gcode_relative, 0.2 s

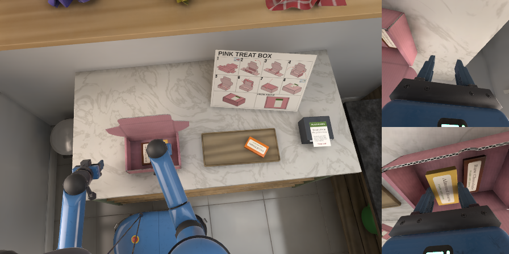R 477 -89 56, 20 1 -98, -5 100 0, 57. L 420 188 115, 47 3 -88, -5 100 0, 50. Base. Camera 178 -208 1292, 31 -1 -95, -5 -100 0

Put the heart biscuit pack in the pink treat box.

T1 G91 G1 X-0.2 Y-0.3 Z-19.7 A0.0 B0.0 C0.0 S53.7
